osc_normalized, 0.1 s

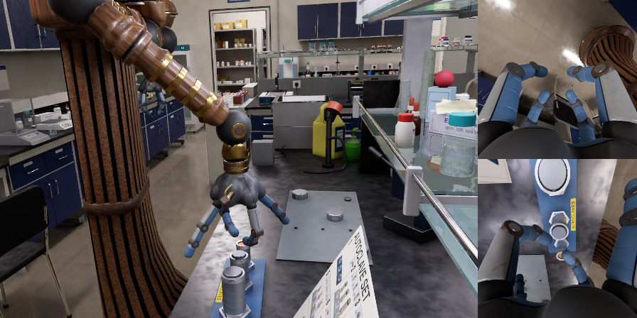R 340 -651 145, 1 -1 -100, -48 88 -1, 34, tips 0 -27 163, 140 0 163, 0 26 163, -140 0 162. L -57 635 284, 0 0 -100, 90 -43 0, 60, tips 0 40 179, 39 0 178, 0 -39 178, -39 0 178. Base. Camera 307 -1538 606, 4 96 -27, 100 -6 -4

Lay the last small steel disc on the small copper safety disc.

[0.073, 0.096, 0.010, 0.000, 0.000, 0.000, 0.65, 0.000, 0.000, 0.000, 0.000, 0.000, 0.000, 0.000, 0.000, 0.000, -0.007, 0.000, -0.008, 0.000, 0.000, 0.000, 0.000, 0.000, 0.000, 0.39, 0.000, 0.000, 0.000, 0.000, 0.000, 0.000, 0.000, 0.000, 0.000, 0.000, 0.000, 0.000, 0.000, 0.000, 0.000]
